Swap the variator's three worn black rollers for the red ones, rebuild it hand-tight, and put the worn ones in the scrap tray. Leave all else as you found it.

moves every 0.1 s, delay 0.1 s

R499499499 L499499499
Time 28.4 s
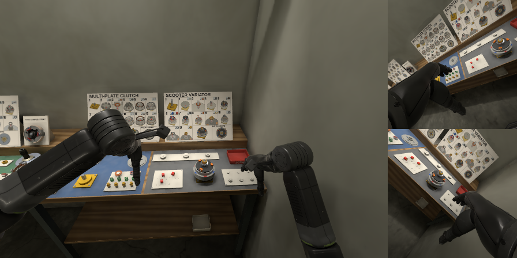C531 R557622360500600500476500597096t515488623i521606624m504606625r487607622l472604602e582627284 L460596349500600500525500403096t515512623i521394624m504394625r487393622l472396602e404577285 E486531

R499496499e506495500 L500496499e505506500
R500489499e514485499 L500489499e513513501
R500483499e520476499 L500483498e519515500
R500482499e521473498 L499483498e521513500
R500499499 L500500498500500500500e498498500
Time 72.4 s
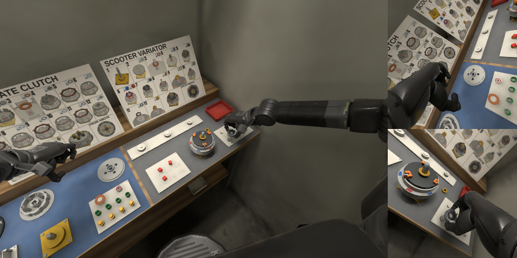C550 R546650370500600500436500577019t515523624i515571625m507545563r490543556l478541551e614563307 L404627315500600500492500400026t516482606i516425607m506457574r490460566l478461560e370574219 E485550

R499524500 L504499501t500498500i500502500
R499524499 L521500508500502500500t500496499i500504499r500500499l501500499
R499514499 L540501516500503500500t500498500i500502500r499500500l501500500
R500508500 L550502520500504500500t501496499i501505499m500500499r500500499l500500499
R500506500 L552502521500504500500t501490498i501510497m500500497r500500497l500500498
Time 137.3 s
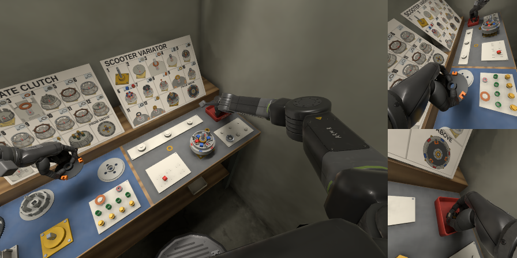C550 R534661412500599514499486599004t514534624i515562626m507545563r490542556l478542551e576580324 L404628315521597492466500406011t516471607i517435608m506454562r490457556l478458551e368566222 E485550

Rt500497500i499503500
R501499499t500496500m500500501r500500501l500500501
Ri500501500m500499505r500500503l500499504
Rt501498500m500499504r500499503l500499503
R501498499m500499507r500499507l501498505
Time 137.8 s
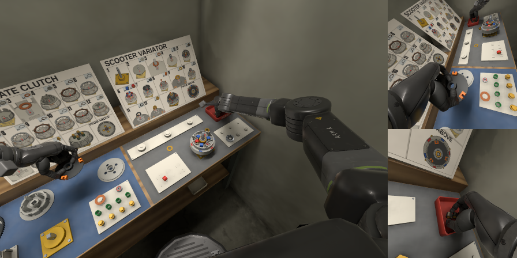C550 R534661412500599514499486599009t514530624i515565626m507544565r490542558l478541553e576580324 L404628315521597492466500406011t516471607i517435608m506454562r490457556l478458551e368566222 E485550

R501494499r500499505l501500503
R501488499l500500503
R501479499m499501503r500500502l500500502
R500471498499500500500m499500502r500500502
R494462489496500500500m500500502r500500502
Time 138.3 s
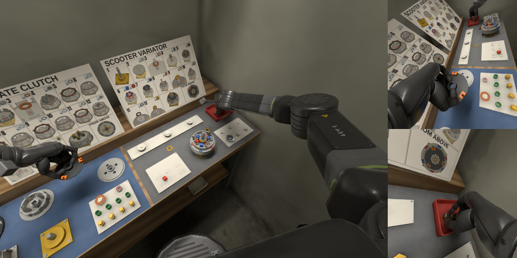C550 R535655412500599514499486599010t515529624i515565626m506544572r490540564l478540558e578578324 L404628315521597492466500406011t516471607i517435608m506454562r490457556l478458551e368566222 E485550

R488456478493501500500m500500502l501500501e516471502
R482455468492502500500e514470502
R479461463492504500500
R475471458493507500500l500499501
R472478454495510500500
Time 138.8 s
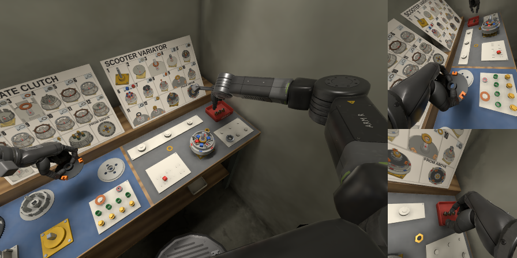C550 R526636399500600504503496600010t515529624i515565626m506544574r490540566l479540559e586566325 L404628315521597492466500406011t516471607i517435608m506454562r490457556l478458551e368566222 E485550

R469488451497512500500
R468494450499513500500e483500506
R468499450499514500500e477503507
R468500450499515500500e470504508
R467501449499515500500
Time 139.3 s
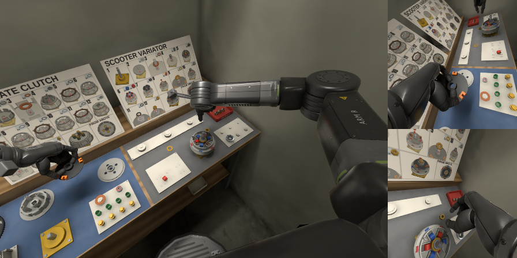C550 R511631374500600501525499597010t515529624i515565626m506544574r490540566l478539560e580564327 L404628315521597492466500406011t516471607i517435608m506454562r490457556l478458551e368566222 E485550

R468500449500514500500
R468500450500514500500
R467500450499514500500e455512502
R467500449499515500500e450501502 Lt501491496
R468501450499514500500e447493500
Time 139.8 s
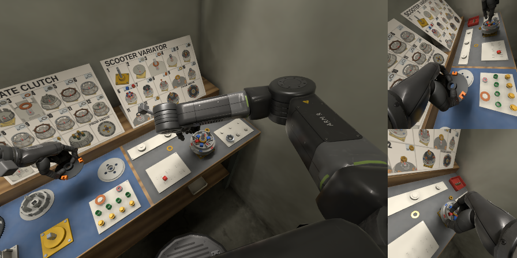C550 R494631349500600500548500587010t515529624i515565626m506544574r490540566l478539560e562569329 L404628315521597492466500406011t516471607i517435608m506454562r490457556l478458551e368566222 E485550

R469506451500513500500e447498496
R472514455500512500500e450502492
R477524462499509500500e457511489
R482531471499506500500e468520487
R487538477e476527486
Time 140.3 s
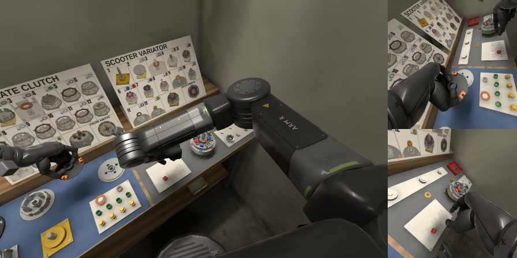C550 R480639327500600500565500576010t515529624i515565626m506544574r490540566l478539560e538570327 L404628315521597492466500406011t517471607i517435608m506454562r490457556l478458551e369566223 E485550

R491538483500501500500e484529486
R495525490e492521490
hold
hold
R501499500
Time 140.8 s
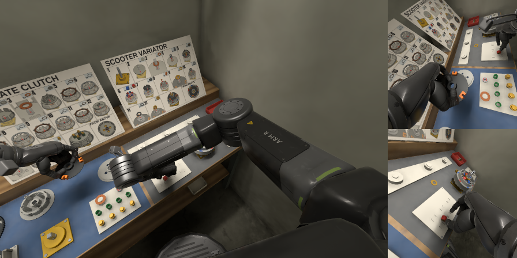C550 R476651321500600500566500575010t515529624i515565626m506544574r490540566l478539560e531580322 L404628315521597492466500406011t517471607i517435608m506454562r490457556l478458551e369566223 E485550

hold
R502503499500499500500
R502511499500497500500
R503515499500496500500
R502514499
R502511499
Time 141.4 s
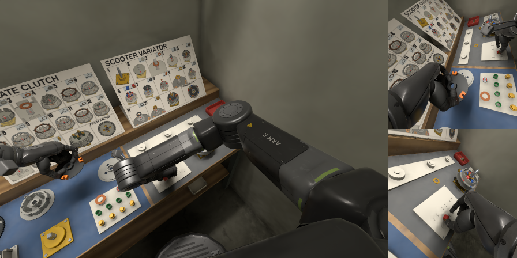C550 R476656321501600500564500577010t515529624i515565626m506544574r490540566l478539560e531582321 L404628315521597492466500406011t517471607i517435608m506454562r490457556l478458551e369566223 E485550

R501510499
R501508499e500509496
Re501507497
Rt500505500i500494500
hold
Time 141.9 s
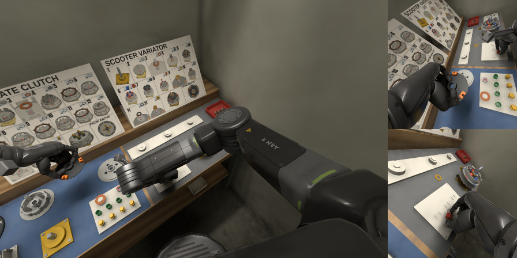C550 R476660321501600500563500577009t515529624i515565626m506544574r490540566l478539560e531586320 L404628315521597492466500406011t517471607i517435608m506454562r490457556l478458551e369566223 E485550

Rt500505500
Rt500505500i501494500
Rt500503499i501495499
Rt500507498i501491497m500500498r500500498l501501498
Rt501511496i502488495m500500497r500500497
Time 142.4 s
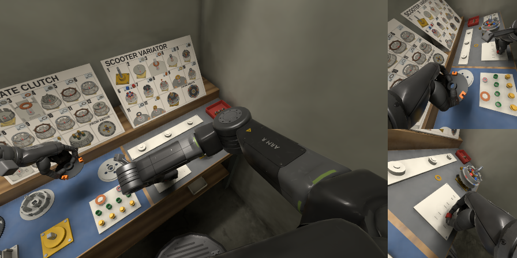C550 R476660321501600500563500577003t515533625i516559626m506544574r490540566l478539559e531586320 L404628315521597492466500406011t517471607i517435608m506454562r490457556l478458551e369566223 E485550

Rt501512496l501500497
R501495499t501513496i502488496m500500497r500500497l501500498
R501489499m500500497r500500497l500500498
R501480500m500500497l500500498
R501472500m500500497r500500497l500500498
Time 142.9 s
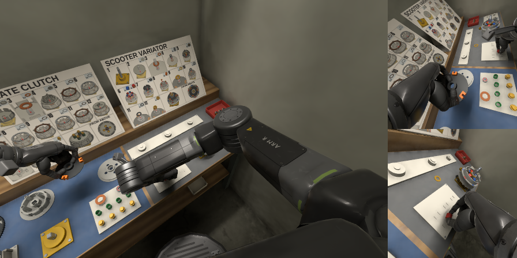C550 R476657321500600500563500577002t515534624i516558626m506544569r490540561l479540556e532585320 L404628315521597492466500406011t517471607i517435608m506454562r490457556l478458551e369566223 E485550

R501462500
R503453501m500500497r500501497l500501498e503473511
R510451507e506459515
R521457516499501499500e515450517
R533470525498501498500t502513496m500500497r500501498l500501498e527459515
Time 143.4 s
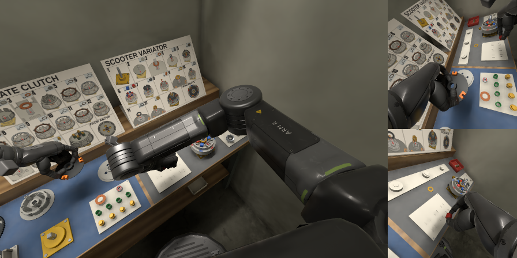C550 R479637323500600500563500577002t515534624i516558626m506544566r490541558l478540553e534573325 L404628315521597492466500406011t517471607i517435608m506454562r490457556l478458551e369566223 E485550

R541484531498502498500e538474512
R545494534498502497500e540479509
R545498534498501497500m500501499r499501499e537478506
R544498534498501497500e539480504
R545498534498502498500e539487501
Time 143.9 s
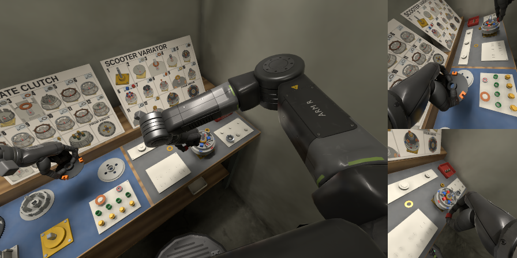C550 R499631339504600496565500576002t515534624i516558626m506545563r490542556l478541551e552558331 L404628315521597492466500406011t517471607i517435608m506454562r490457556l478458551e368566222 E485550

R543499532498502498500e536491499
R539500531499501498500
R531509523499501498500
R519516514
R508522505
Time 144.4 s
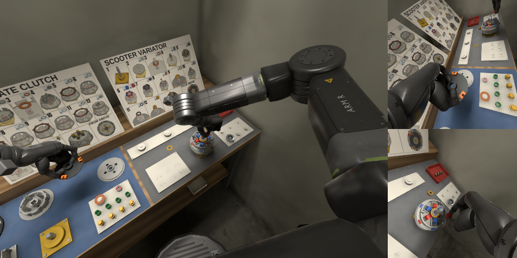C550 R518632354507599493567500574002t515534624i516558626m507545563r489542556l478541551e568553330 L404627315521597492466500406011t517471607i517435608m506454562r490457556l478458551e368565222 E485550

R503522501
R501519499
R501516499500500500500
R501510499 Lt501490495i502510495
hold
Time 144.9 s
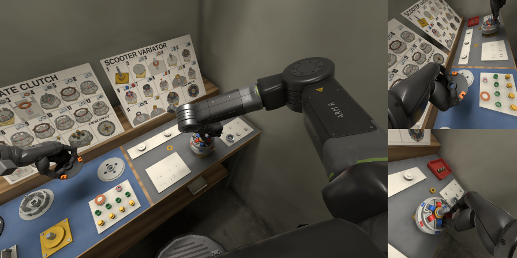C550 R519643355508599493567500574002t515534624i516558626m507545563r489542556l478541551e568559330 L404627315521597492466500406011t517471607i517435608m506454562r490457556l478458551e368565222 E485550

R501500499
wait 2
R502500500
R502502500500499500500
R502504500
R501505500
